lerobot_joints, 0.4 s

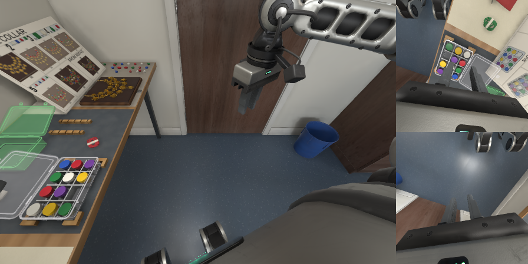R joints 107 70 -95 123 -79 96 -139, 351 -279 174, 0 0 -100, -21 98 0, 26. L joints 125 70 -116 123 -76 90 -140, 349 283 173, 0 0 -100, 19 98 0, 38. Torso joints 309. Base. Head -23 49. Camera 111 -31 430, 61 -26 -75, -39 -92 0
{"right_j1.pos": 107.0, "right_j2.pos": 70.3, "right_j3.pos": -94.6, "right_j4.pos": 122.9, "right_j5.pos": -78.7, "right_j6.pos": 96.4, "right_j7.pos": -139.1, "right_grip.pos": 23, "left_j1.pos": 125.3, "left_j2.pos": 69.8, "left_j3.pos": -115.6, "left_j4.pos": 123.3, "left_j5.pos": -75.9, "left_j6.pos": 90.0, "left_j7.pos": -140.2, "left_grip.pos": 35, "t1.pos": 309.0, "forward.pos": 0.0, "left.pos": 0.0, "turn_left.pos": 0.0, "pan.pos": -23.2, "tilt.pos": 48.7}

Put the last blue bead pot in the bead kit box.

{"right_j1.pos": 106.9, "right_j2.pos": 70.5, "right_j3.pos": -94.6, "right_j4.pos": 122.8, "right_j5.pos": -78.7, "right_j6.pos": 96.5, "right_j7.pos": -139.3, "right_grip.pos": 23, "left_j1.pos": 125.1, "left_j2.pos": 69.5, "left_j3.pos": -115.7, "left_j4.pos": 123.0, "left_j5.pos": -75.9, "left_j6.pos": 89.9, "left_j7.pos": -140.2, "left_grip.pos": 35, "t1.pos": 309.0, "forward.pos": -39.6, "left.pos": -0.8, "turn_left.pos": 2.4, "pan.pos": -23.2, "tilt.pos": 48.7}
